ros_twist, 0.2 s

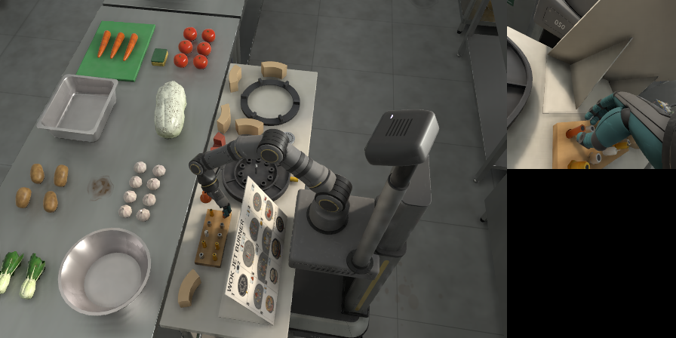R 443 5 81, 0 0 -100, -71 70 0, 24, tips 12 21 104, 18 58 105, 3 58 105. Base. Camera 181 781 1560, 10 -55 -83, -99 -16 -1

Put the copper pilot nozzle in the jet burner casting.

twist: {linear: {x: 0.003, y: -0.002, z: -0.055}, angular: {x: 0.00, y: 0.00, z: 0.00}}
gripper: {position: 0.016}
thumb: {thumb_x: 0.000, thumb_y: 0.007, thumb_z: 0.000}
index: {index_x: 0.000, index_y: -0.013, index_z: 0.000}
middle: {middle_x: 0.000, middle_y: -0.011, middle_z: 0.000}
cmd_vel: {linear: {x: 0.000, y: 0.000}, angular: {z: 0.00}}
